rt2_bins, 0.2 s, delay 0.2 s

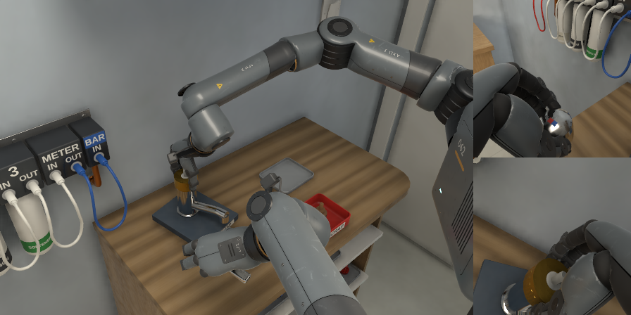R 667 -158 131, 0 1 -100, 66 -76 -1, 51, tips 17 12 124, 27 80 125, 6 80 125, -15 77 121. L 557 97 183, 30 -50 -81, -85 -53 1, 32, tips 18 -22 123, 26 -71 124, 6 -70 125, -14 -43 57. Base. Camera 435 595 796, 11 -78 -61, -99 -16 2

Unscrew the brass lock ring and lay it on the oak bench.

0 128 128 128 128 128 131 166 129 136 123 127 122 125 128 123 127 128 128 128 128 128 128 128 128 128 209 128 128 128 128 128 128 128 128 128 128 128 128 128 128 128
